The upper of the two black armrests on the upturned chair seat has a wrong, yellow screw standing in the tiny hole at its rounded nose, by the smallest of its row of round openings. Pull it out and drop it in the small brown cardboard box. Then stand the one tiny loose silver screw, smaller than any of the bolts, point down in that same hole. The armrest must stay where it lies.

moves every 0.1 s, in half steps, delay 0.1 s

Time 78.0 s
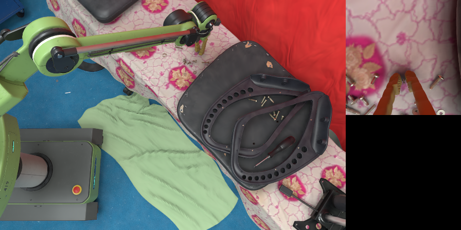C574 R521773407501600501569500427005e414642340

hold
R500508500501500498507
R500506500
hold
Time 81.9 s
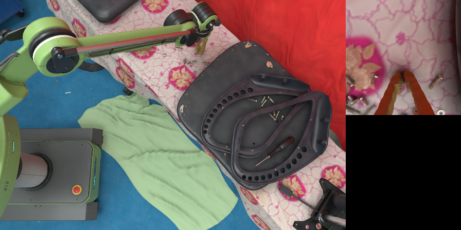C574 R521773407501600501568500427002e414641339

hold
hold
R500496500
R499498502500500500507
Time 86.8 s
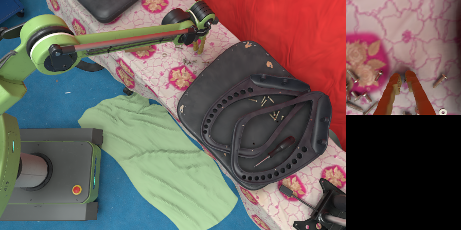C574 R519773408501600501571500430008e413640340

R496500502500468500500
R496500502500462500500
R496498502500462500500
R494498501500462500500
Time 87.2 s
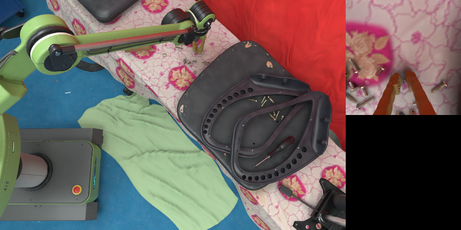C574 R519773408500600501587500451008e413640340

R496498499500462500500
R496498499500462500500
R496498499500466500500
R497498500500480500500
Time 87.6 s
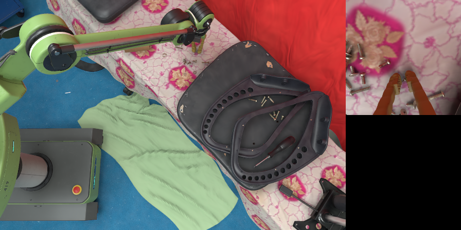C574 R518773408500600502598500478008e413640340

hold
R499498502500498500500
hold
hold
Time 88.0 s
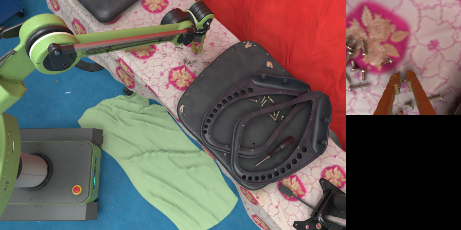C574 R518773408500600501598501481008e413640340

R500492500501498498500
R500486500501494498500
R498486499498476499500
R498492499498456499500
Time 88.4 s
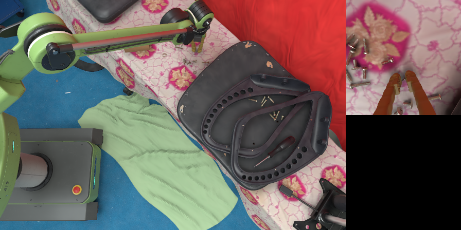C574 R518771408500600501599500490008e412638340

R500496500500434500500
R500496500500418500500
R500498500500410497500
R498496499500406497500
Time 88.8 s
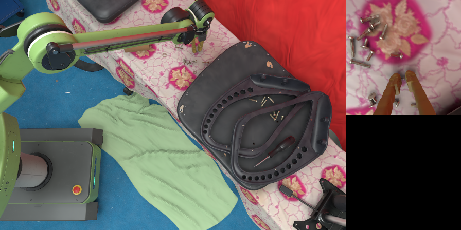C574 R518771408501600502588499547008e412638340

R500498500500406500500
R500498500500406500500
R500498500500406497500
R498496499500406497500
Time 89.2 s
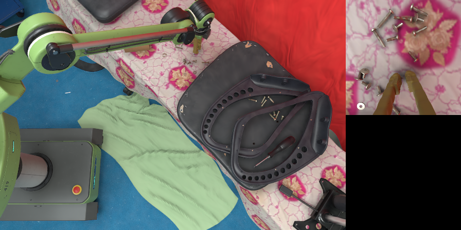C574 R518771408500600502535498594008e413638340

R498498499500406500500
R500498500500406500500
R500498500498406499500
R500498500498406499500
